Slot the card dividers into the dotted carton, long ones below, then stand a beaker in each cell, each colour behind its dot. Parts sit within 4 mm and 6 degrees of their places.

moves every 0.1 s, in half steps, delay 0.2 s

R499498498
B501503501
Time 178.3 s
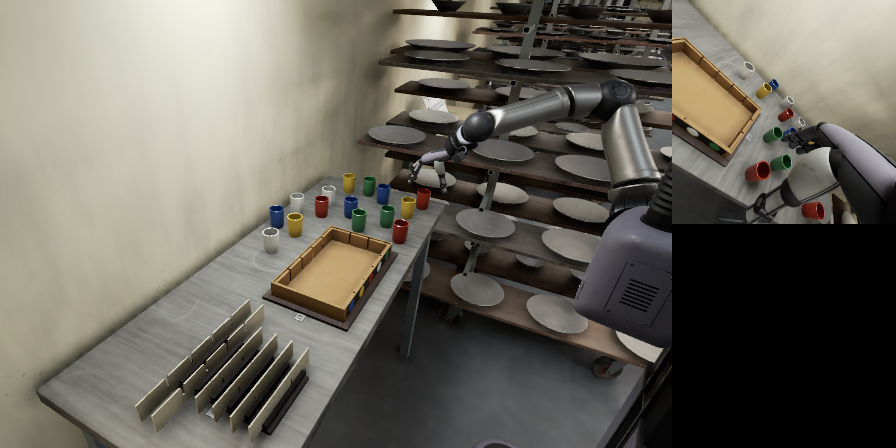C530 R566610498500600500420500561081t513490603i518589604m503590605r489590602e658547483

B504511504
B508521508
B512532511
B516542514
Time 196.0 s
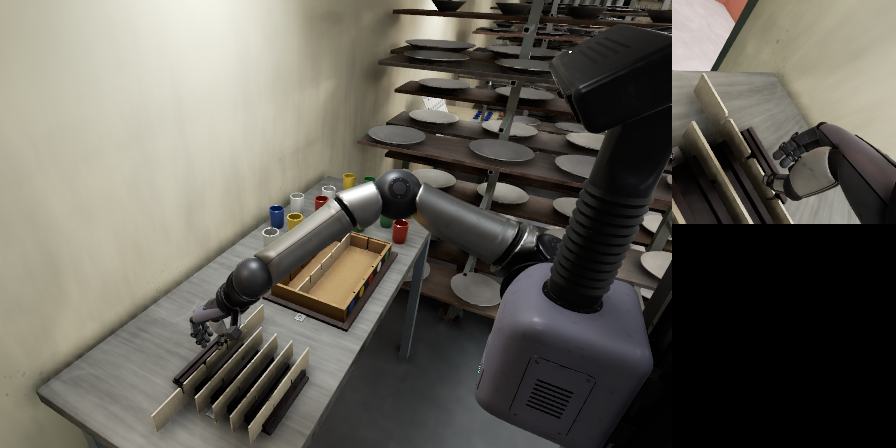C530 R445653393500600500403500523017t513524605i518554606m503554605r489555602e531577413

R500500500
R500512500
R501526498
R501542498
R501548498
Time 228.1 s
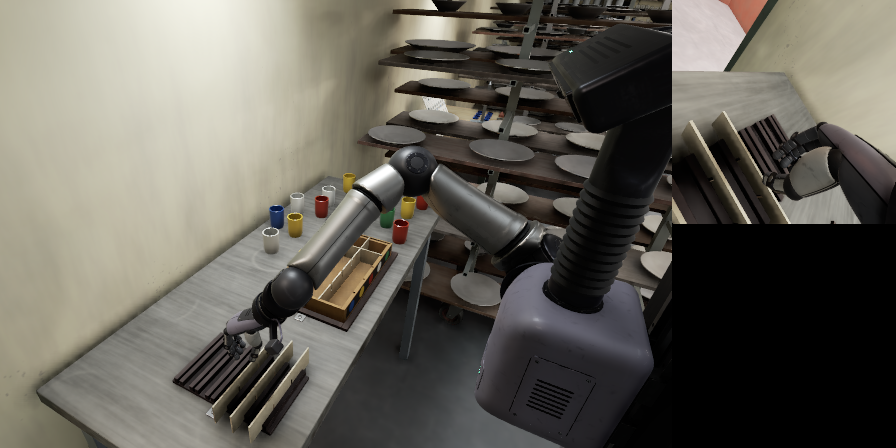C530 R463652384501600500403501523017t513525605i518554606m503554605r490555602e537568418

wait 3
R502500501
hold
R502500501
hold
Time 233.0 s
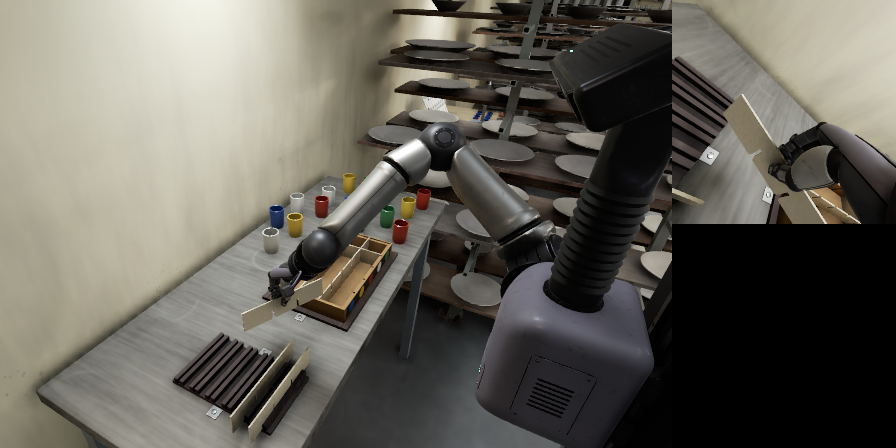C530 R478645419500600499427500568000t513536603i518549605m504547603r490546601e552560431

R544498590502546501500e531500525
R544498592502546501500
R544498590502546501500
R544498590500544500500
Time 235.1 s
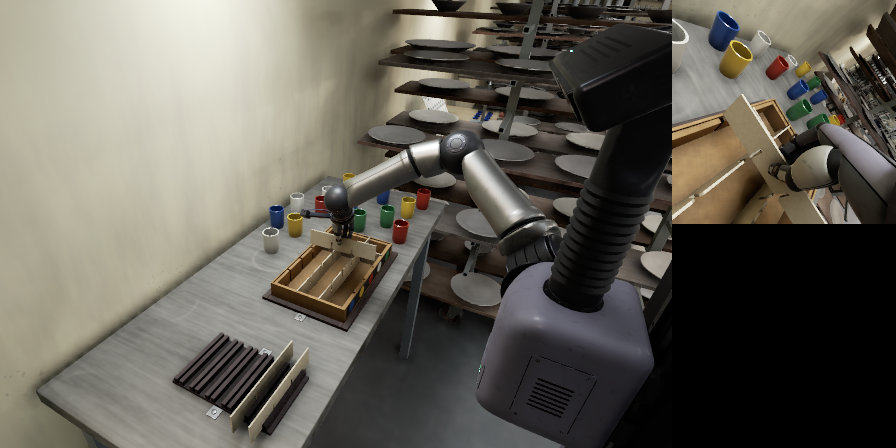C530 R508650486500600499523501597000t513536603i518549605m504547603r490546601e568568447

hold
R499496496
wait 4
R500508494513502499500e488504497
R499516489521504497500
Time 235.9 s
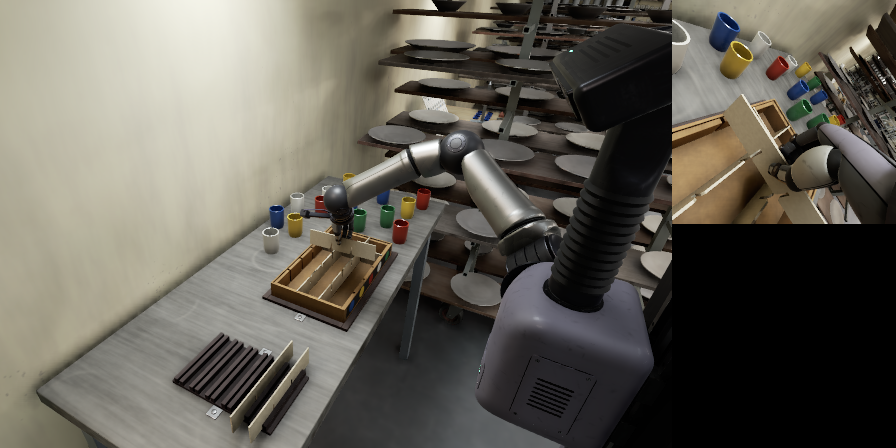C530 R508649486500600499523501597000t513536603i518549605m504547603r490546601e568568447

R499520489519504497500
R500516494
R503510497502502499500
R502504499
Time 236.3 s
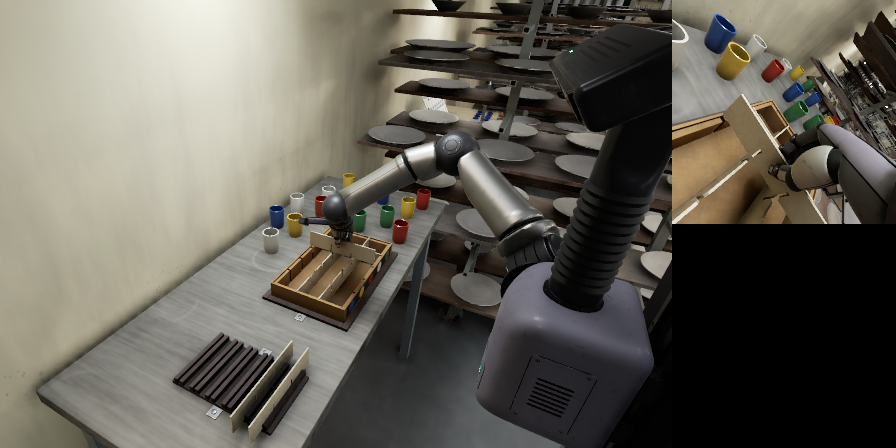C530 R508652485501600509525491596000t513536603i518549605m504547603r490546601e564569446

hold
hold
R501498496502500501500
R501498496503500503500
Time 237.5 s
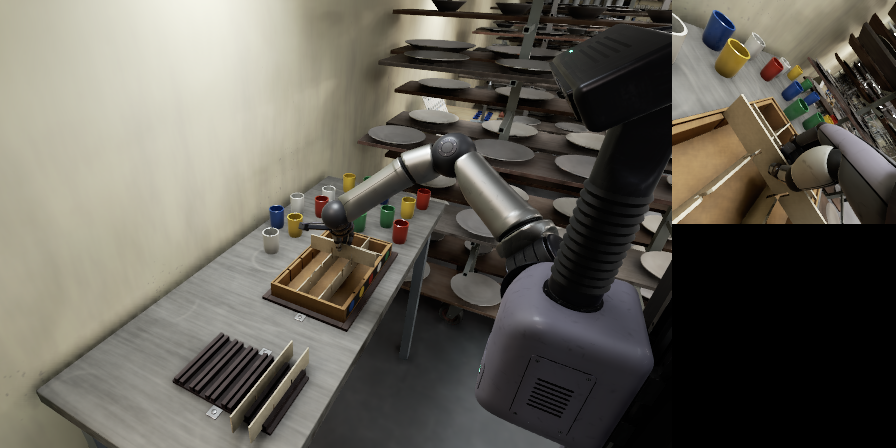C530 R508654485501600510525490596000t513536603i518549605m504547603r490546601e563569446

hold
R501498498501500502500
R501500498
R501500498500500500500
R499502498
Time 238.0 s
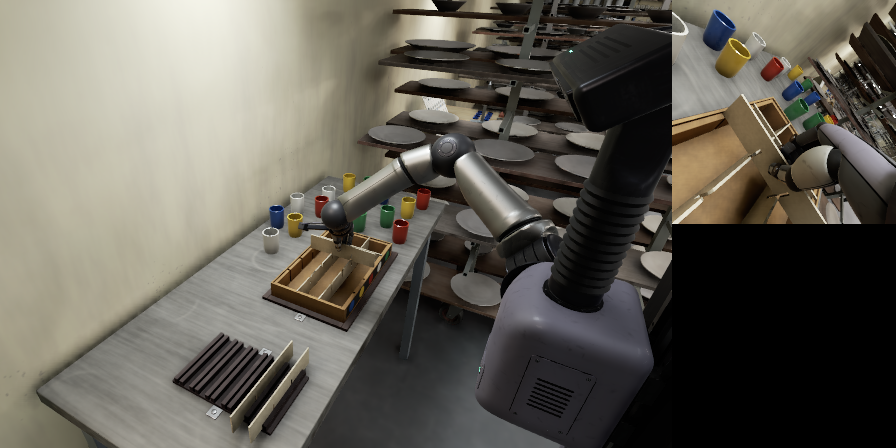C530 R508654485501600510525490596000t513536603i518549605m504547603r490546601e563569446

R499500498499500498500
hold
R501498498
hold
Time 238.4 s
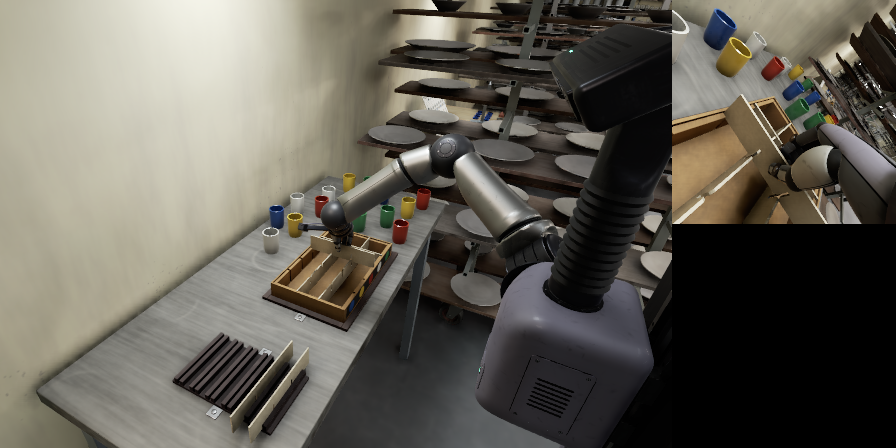C530 R508654485502600509525491596000t513536603i518549605m504547603r490546601e563570446

hold
R501506498
R502514499
R502520499
R501522498499500502500
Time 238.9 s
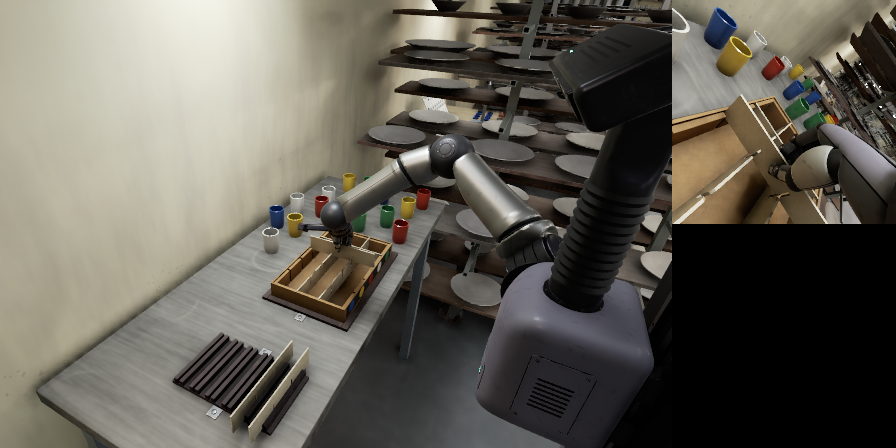C530 R508655485502600509525491596000t513536603i518549605m504547603r490546601e563570446

R501522498
R501518498
R501516498r500498500
R501516498
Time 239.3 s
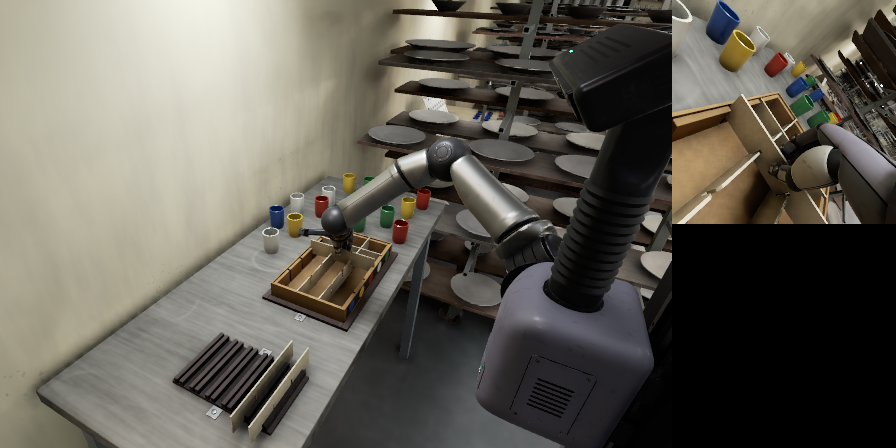C530 R508659485501600509526491596000t513537603i518549605m504547603r490546601e561572446

R501518498
R501518498
R501516498r500499499e499512504
R501512498e498514506
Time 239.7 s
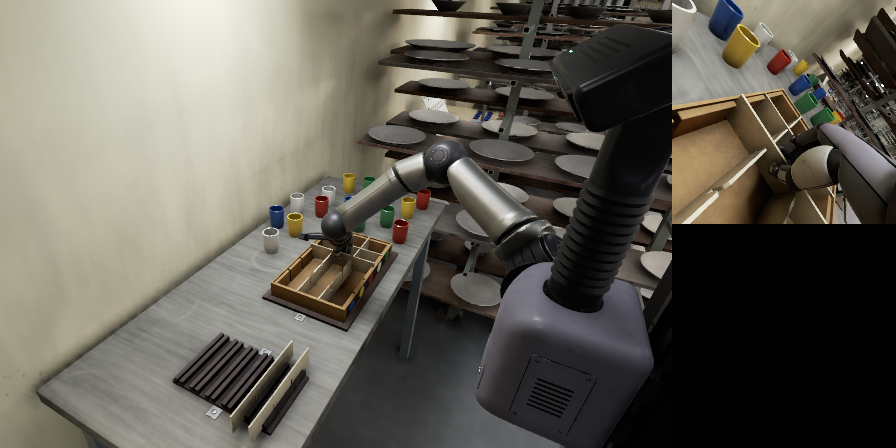C530 R508663485501600509525491596000t513537603i518549605m504547603r490545601e560574446

R501508498
hold
hold
hold
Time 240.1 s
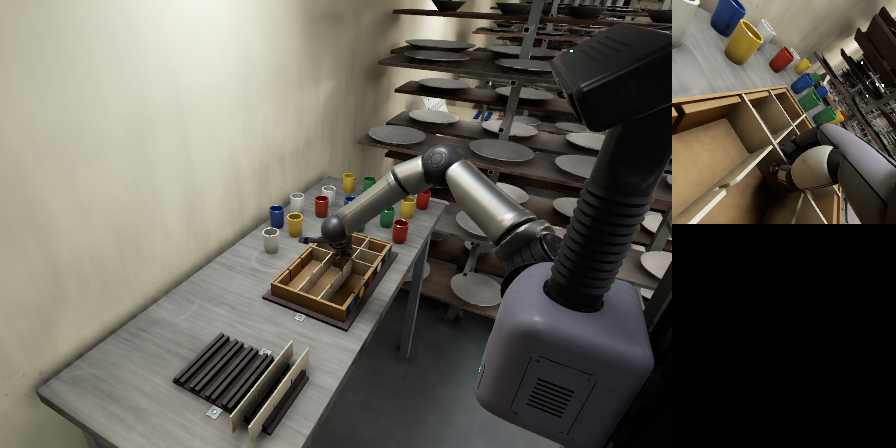C530 R508664485501600509526491596000t513537603i518549605m504547603r490544601e560575446

Rt500503499i500498500m500499500
R501498498t499500500i500499500m500499500
R501494498t500498500i500501500m500502500r500502500
R501490498t500497500i500503500m500503500r500503500
R501480498t500496500i500504500m500504500r500505500
R501468498t500496500i500505500m500504500r500505500
R499448496t500493501i500502500m500502501r500506501
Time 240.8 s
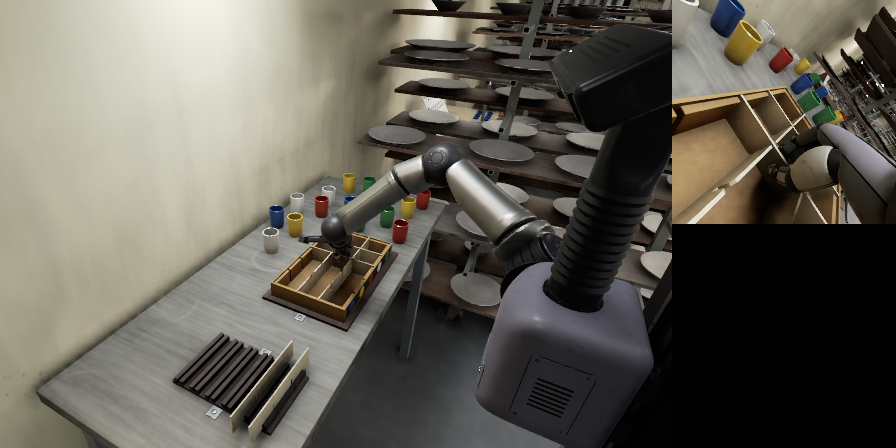C530 R508664485501600509526491596003t513534603i518551605m504549603r490547601e560575446

R498430491500498500500t500494501m500502502r500505501
R491424473500490500500t499494501m499502502r500504501
R482430450501478498500e526456488
R474452425499466498500e518462486
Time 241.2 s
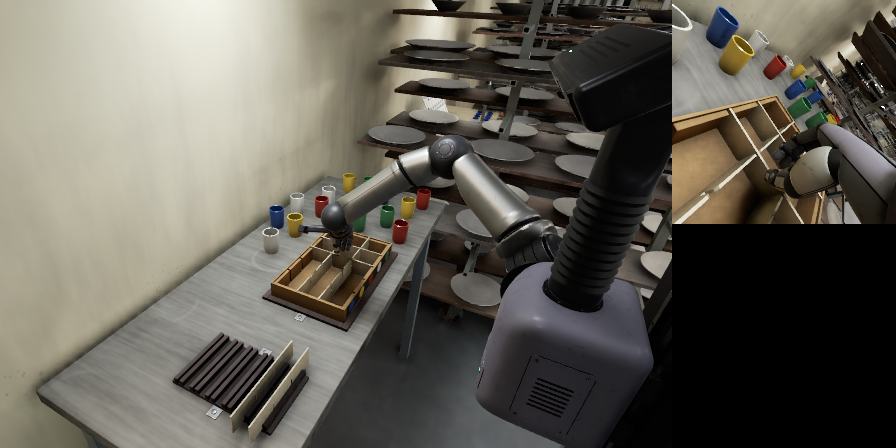C530 R508653484501600509524491597014t513527604i518554605m504553605r490553602e564568445

R468472409499460498500m500501500e508470486
R464488401499456498500e498476483
R463496399498456499500
R465500400496456499500
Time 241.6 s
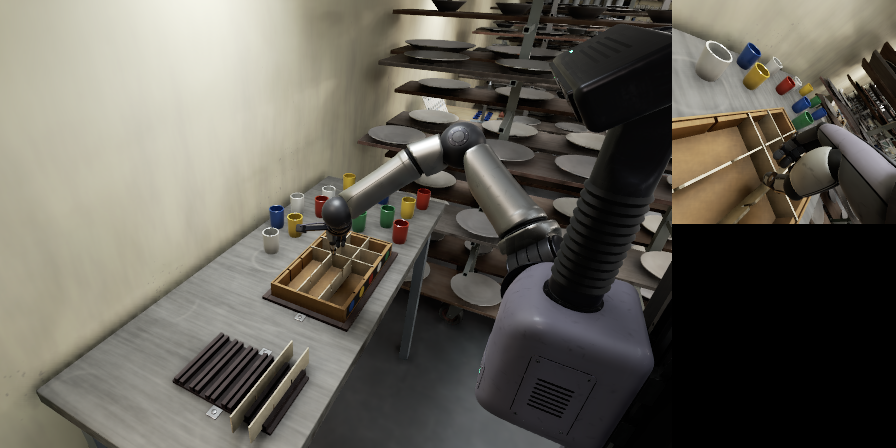C530 R504646471501600509504491600016t512525605i518554605m503554605r490554602e566563443

R465498400496456499500
R465498400497456497500e482488481
R465498400497456497500e480492482
R465500400497456497500e478494482
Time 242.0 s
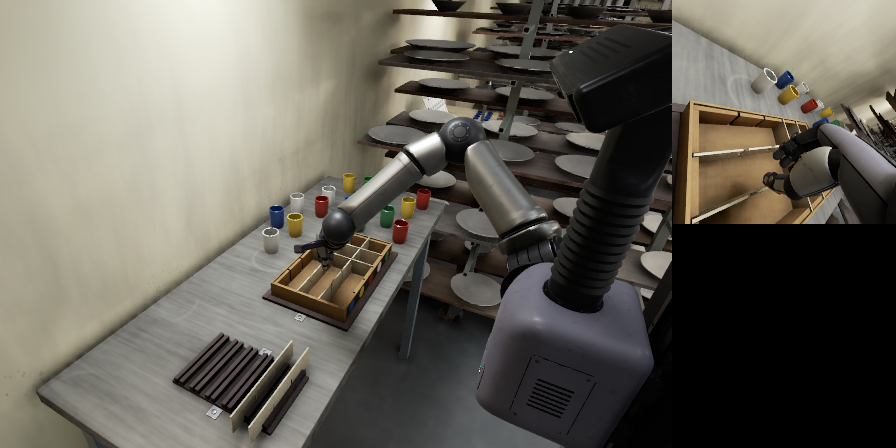C530 R497646453499600507477493597017t512525605i518554605m503554605r490554602e564560440

R465500400498456499500e477494479
R465500400498456499500
R465500400496456499500
R465498400496456499500
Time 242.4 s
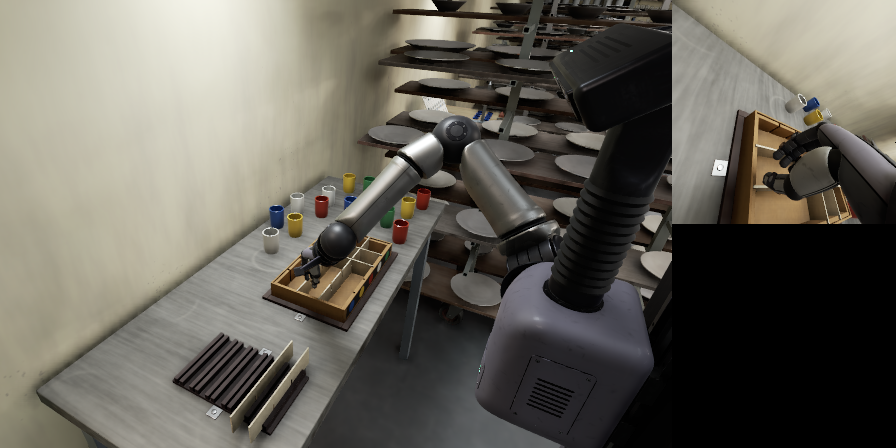C530 R491646436499600506451495587017t512525605i518554605m503554605r490554602e560558436

R465498400496456499500
R465498400498456499500e471504476
R465498400499456498500
R463500399497456497500
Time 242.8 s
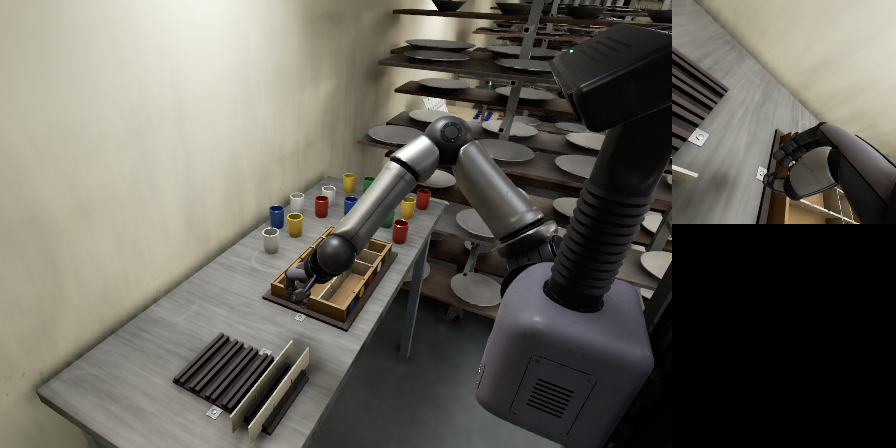C530 R485646417499600503429497570017t512525605i518554605m503554605r490554602e555557431

R464500401496456499500
R462498401496454499500
R464502401498456499500
R466510402498460499500e461522469
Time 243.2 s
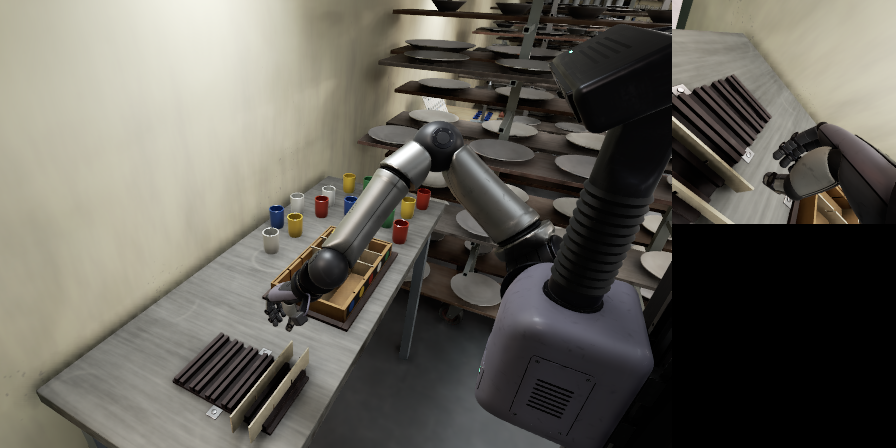C530 R478646397500600502411499545017t512525605i518554605m503554605r490554602e548558424

R468522409498466499500
R478532436498478499500
R487534463
R496522484
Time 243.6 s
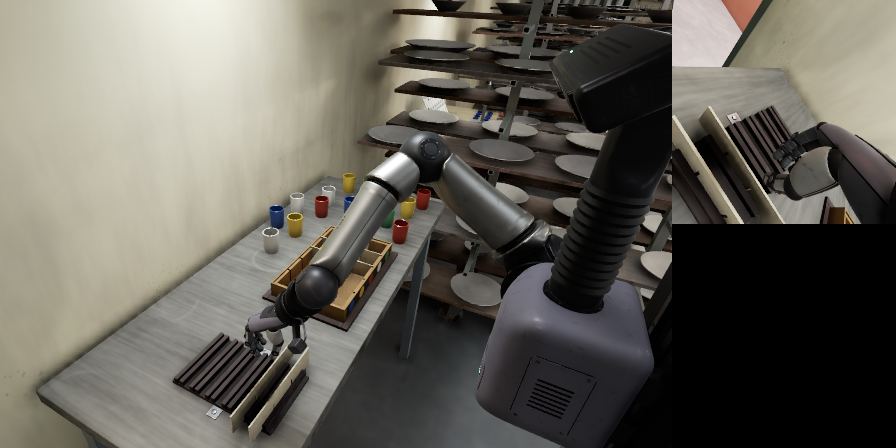C530 R473649383500600501403500526017t512525605i518554605m503554605r490554602e542561419

hold
hold
hold
hold
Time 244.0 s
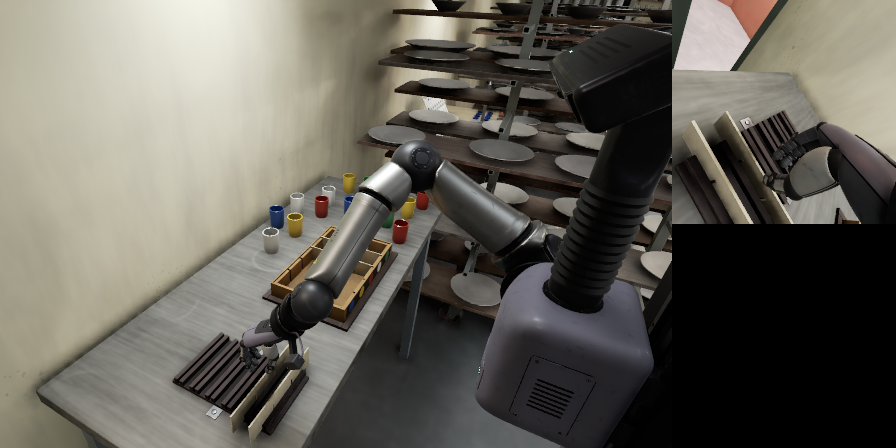C530 R471653380500600500403500523017t512525605i518554605m503554605r490554602e539565417

R500500500
R502500501
hold
R502500501
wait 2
R501512498500498500500
R501526498
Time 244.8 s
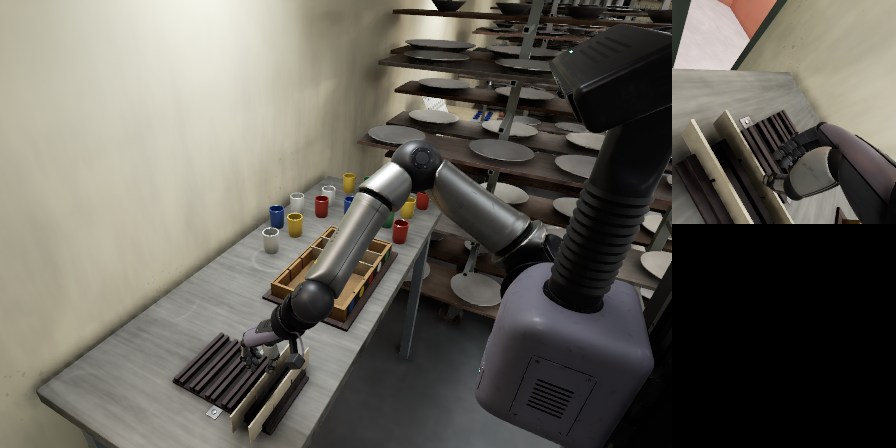C530 R472653380500600500403500524017t512525605i518554605m503554605r490554602e539565417

R501542498
R501548498
R502542499
R502528499
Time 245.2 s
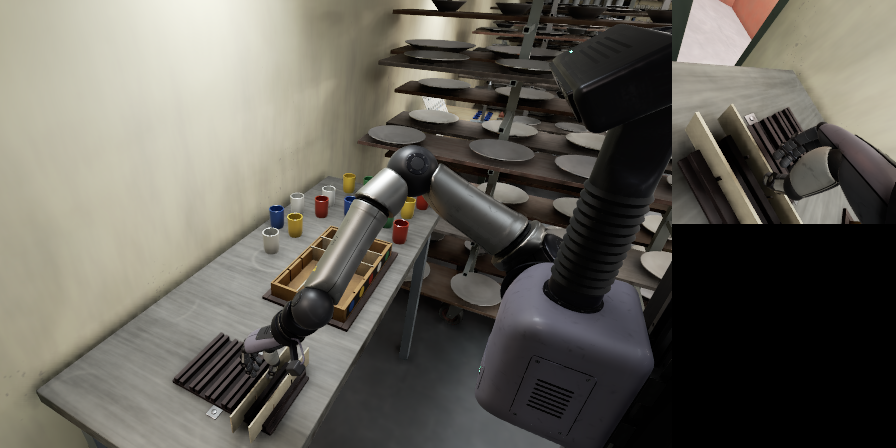C530 R472658380500600500403500523017t512525605i518554605m503554605r490554602e537567417

R501514498
R501504498
hold
hold
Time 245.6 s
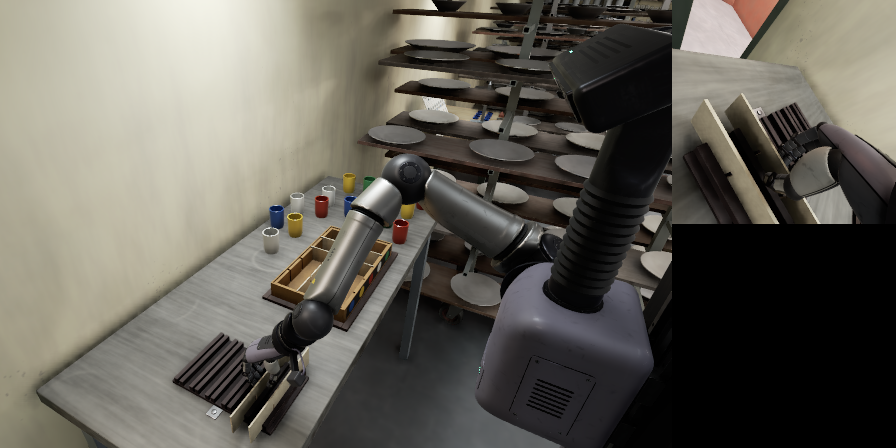C530 R472663380500600500403500523017t512525605i518554605m503554605r490554602e535571416

Rt500504500i501498500m500497499r499498500
hold
Rt500505500i500497500m500497499
Rt501506499i500497499m500497499r500498500
Rt501506499i500497499m500497499
Rt501506498i500497499
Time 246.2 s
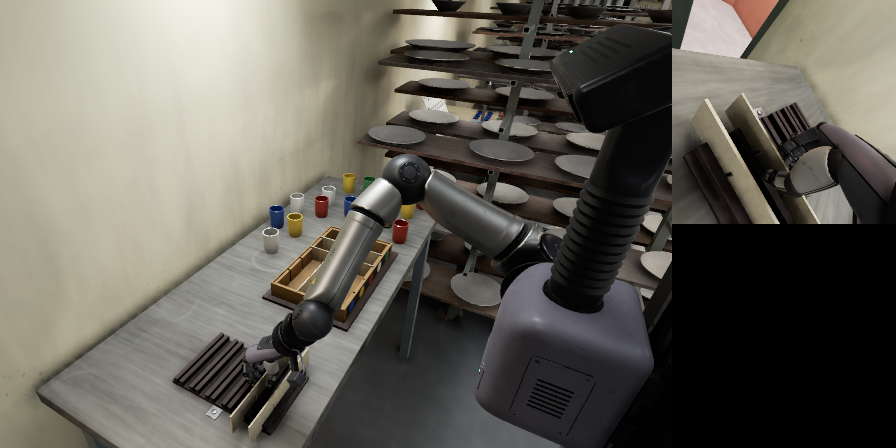C530 R472663380500600500403500523010t513529605i518552605m503551604r489553602e535571416

Rt501506499m500497500r500498500
Rt501505499i499498500m500498500
Rt500505499m500497499
Rt500507498m500497499r500498500
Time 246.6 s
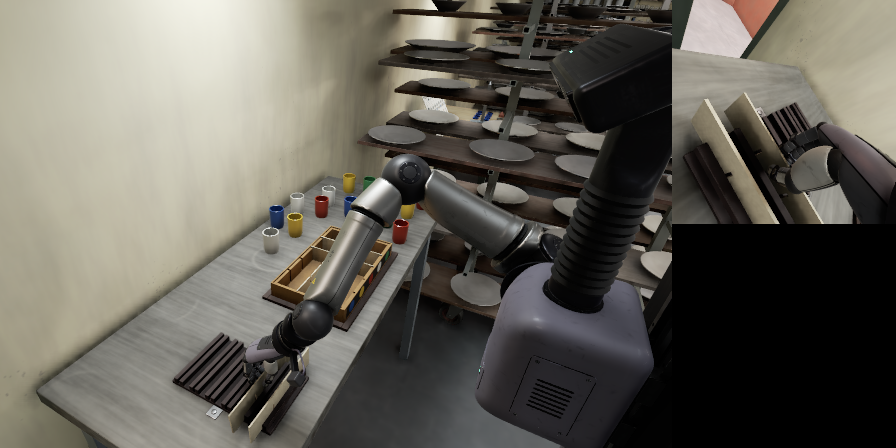C530 R472663380500600500403500523002t514534603i518549605m504548604r489551602e535571416

Rt500507497m500497498
Rt500508497m500497498r501498500
Rr501498500
Rr501498499
R500492500
R500482500
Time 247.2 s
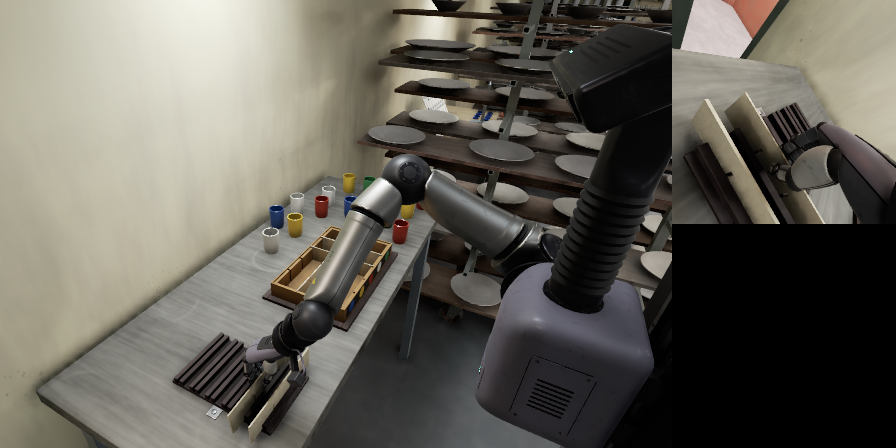C530 R472663380500600500403500523000t513537603i518550605m503547603r489548602e535571416

R501466498
R501452498
R502436499
R503428503e530462512
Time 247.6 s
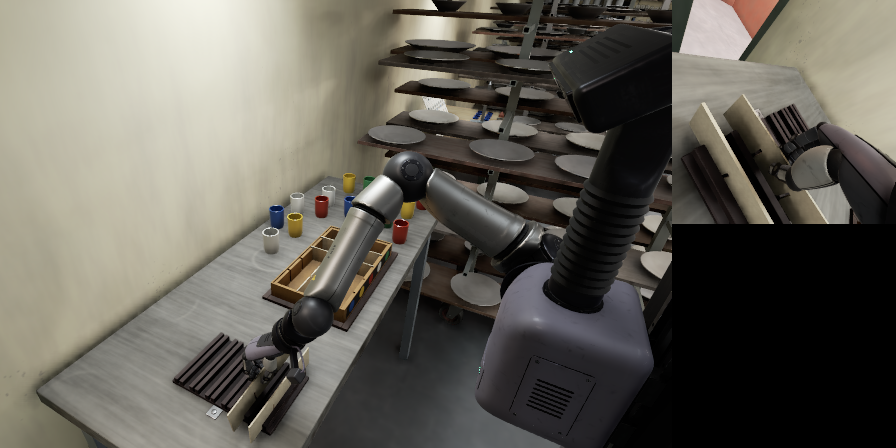C530 R472661380500600500403500523000t513537603i518550605m503547603r490546601e536569416

R508434523500504500500
R517450546500512500500
R524470566500524500500
R529484578500536500500
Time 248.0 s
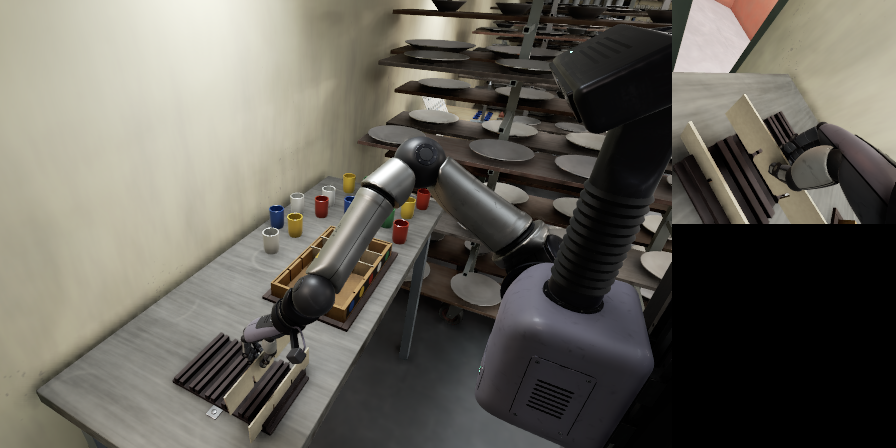C530 R472648382500600500403500524000t513537603i518550605m503547603r490546601e543561419

R530494582500542500500
R530498582500544500500
R528498582500546500500e524496527
R530500582501546498500
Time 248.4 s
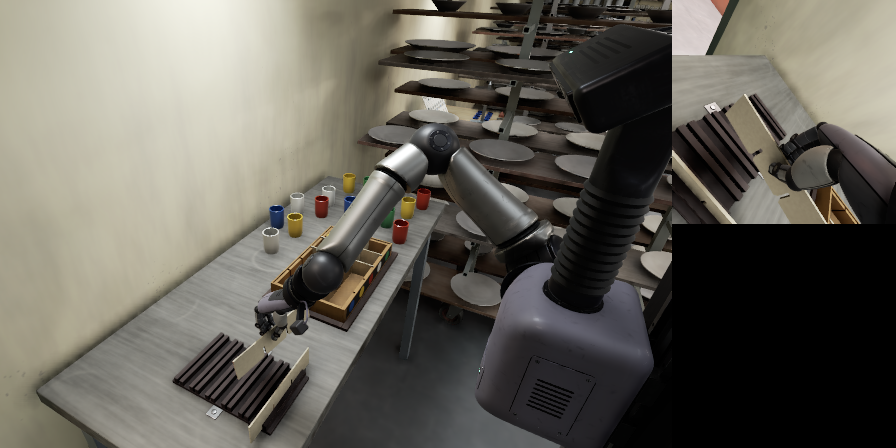C530 R476645394500600500409500541000t513537603i518550605m503547603r490546601e547558423

R530500582501546498500
R530500582501546498500
R528498580502546501500
R528498580502546501500e521502522
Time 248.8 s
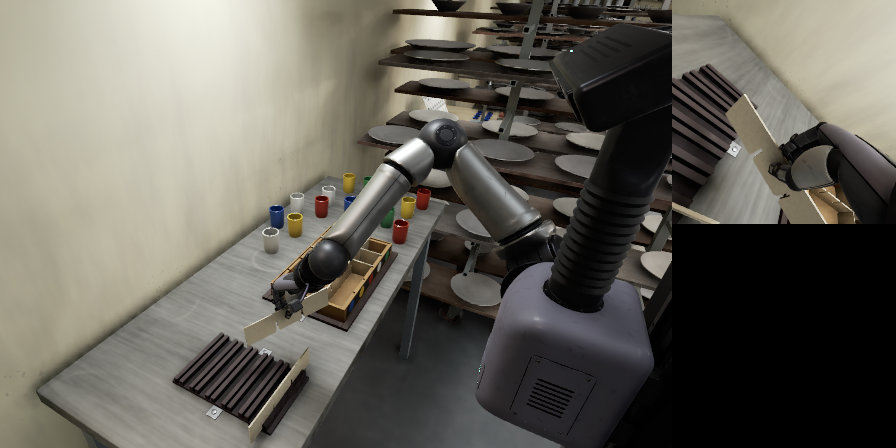C530 R482645412500600499427501568000t513537603i518550605m503547603r490546601e553557429

R530498582502544501500
R530498582500544500500
R530498582500544500500
R528498580500546500500
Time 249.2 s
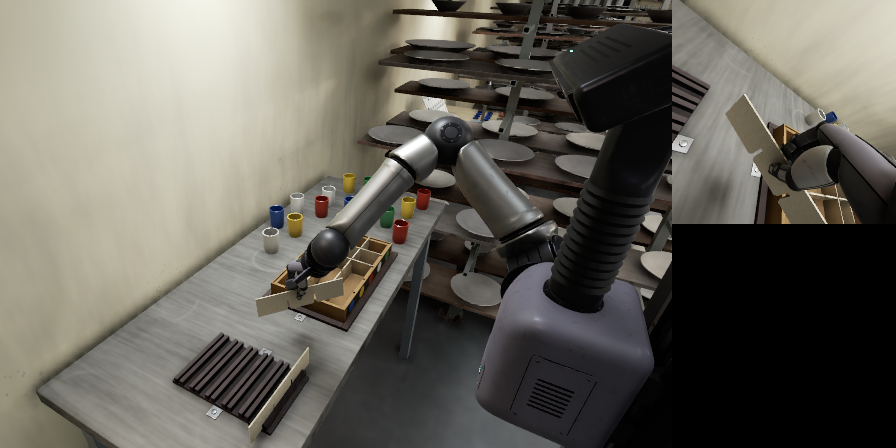C530 R487645427500600500449500586000t513537603i518550605m503547603r490546601e556558433

R528498580501546498500e513510520
R530500581501546498500e513514522
R530500582501544498500
R530500582502544501500
